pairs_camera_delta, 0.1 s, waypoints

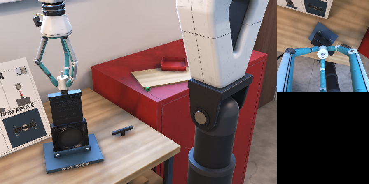R -223 -31 971, 1 89 46, 92 -19 35, 26, tips 0 -20 199, 17 10 199, -17 9 199. Camera 691, -1 -89 -46

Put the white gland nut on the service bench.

position x=-1 y=-24 z=-12 rotation rx=+0.0 ry=+0.1 rz=+0.0 grip=-14 thumb thumb_x=+0 thumb_y=+10 thumb_z=-3 index index_x=-16 index_y=-9 index_z=-6 middle middle_x=+16 middle_y=-9 middle_z=-5
